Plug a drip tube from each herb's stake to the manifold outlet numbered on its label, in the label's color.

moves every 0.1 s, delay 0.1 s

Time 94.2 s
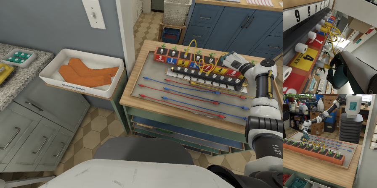C558 R629625395534530589408489538000t516539604i519555608m506545562r490542556l478542551e597598275 E503557

Rt503513493i503484490r499501500
hold
hold
R498498497
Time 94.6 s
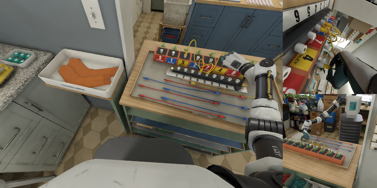C558 R628625395534530589408489538000t516539605i519554608m506545562r490543556l478542551e597598274 E503557

R498497497t502508495i501490493m500499503r500499502l500499501
Rt501498499i499502497m500498507r500499504l501499502
R498498495t500491502i496509499m500499507r501497507l501498507
R497499490t499490501i493512499m500499508r500498507
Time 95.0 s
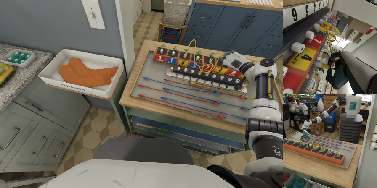C558 R628624395534530589408489538000t518537605i522556607m506544567r490542559l478541553e597598274 E503557

R495496486t500491502i496510501m500500506r500499505
R492494480t500497500i499504500m500500502r500500502l500499502
R490493475m500500501r500500502
R489493472i500499500m500500501l500500501
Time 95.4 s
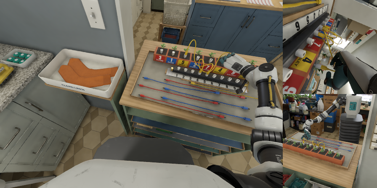C558 R627624389534530589408490538012t517528607i517567608m506543574r490540565l479539558e599601265 E503557

R489493470
R489493470
R489494470i500499500
R489494469
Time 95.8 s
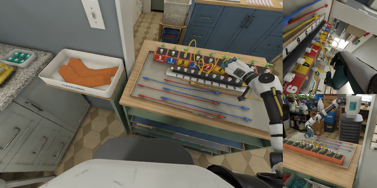C558 R623621377534530589408490539011t517528606i517566608m506543574r490540566l479539559e607600249 E503557

R486495470500499500500
R474500477496494501500
R467505484491491501500
R485509489488495501500
